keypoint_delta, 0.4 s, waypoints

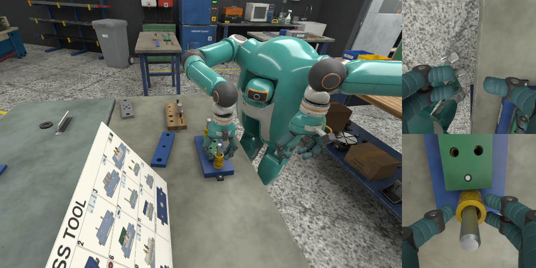R 78 476 557, 0 100 4, 98 -1 19, 34, tips 0 -26 145, 12 25 147, -12 25 146. L 277 377 441, 0 100 1, -98 0 -18, 30, tips 0 24 130, 12 -23 131, -12 -23 131. Base. Camera 553, 2 57 82, 100 -3 0

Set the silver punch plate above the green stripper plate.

R483426515456499501546499498t500478500i500522500m500522501 L500500500t500500500i500500500m500499500 B500500500
